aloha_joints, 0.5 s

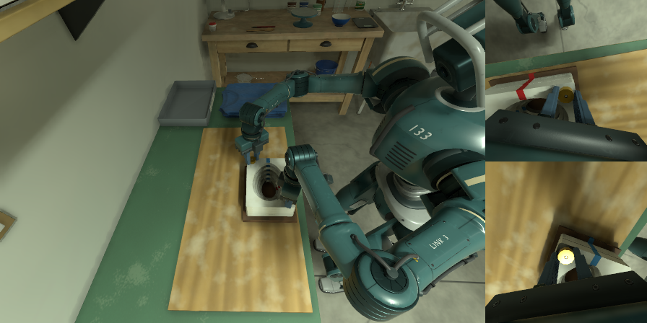R joints 79 22 -74 82 -102 100 113, 517 -88 112, 0 0 -100, -83 -56 0, 28. L joints 95 32 -97 112 -88 85 -124, 396 88 112, 0 0 -100, 39 92 0, 28. Torso joints 431. Base. Camera 516 463 749, 4 -64 -76, -100 -2 -4
[1.654, 0.565, -1.685, 1.958, -1.534, 1.480, -2.160, 0.25, 1.372, 0.381, -1.292, 1.425, -1.786, 1.743, 1.979, 0.25, 0.431, 0.000, 0.000, 0.000]

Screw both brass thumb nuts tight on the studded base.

[1.654, 0.563, -1.684, 1.961, -1.534, 1.481, -2.170, 0.45, 1.373, 0.378, -1.292, 1.421, -1.786, 1.743, 1.978, 0.44, 0.430, 0.000, 0.000, 0.000]
